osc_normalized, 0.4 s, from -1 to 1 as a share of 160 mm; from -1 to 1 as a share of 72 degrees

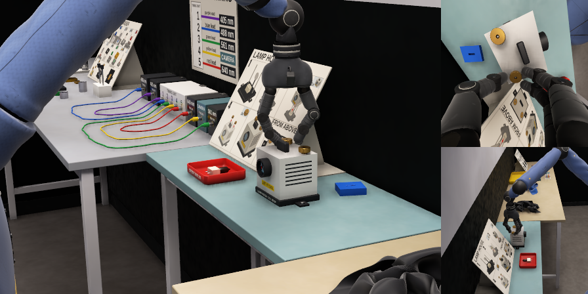R 797 92 129, 0 0 -100, -94 35 0, 25, tips 0 -25 177, 15 23 178, -15 23 178. Base. Camera 170 -1401 525, 29 92 -25, 95 -31 -3

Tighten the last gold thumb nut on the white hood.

[0.000, 0.000, 0.000, 0.000, 0.000, 0.000, 0.83, 0.000, 0.023, 0.000, 0.000, -0.032, -0.001, 0.000, -0.052, 0.000, 0.000, 0.000, 0.000]
